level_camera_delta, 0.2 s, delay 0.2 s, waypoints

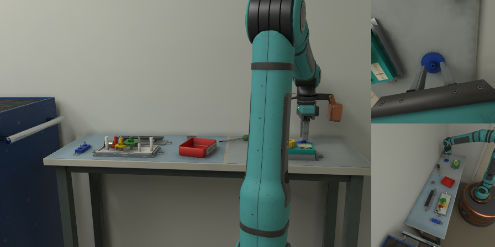R 438 343 1268, 0 100 0, 15 1 99, 35. Camera 379, -1 22 98, 100 2 0

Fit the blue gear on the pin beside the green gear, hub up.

R500508500
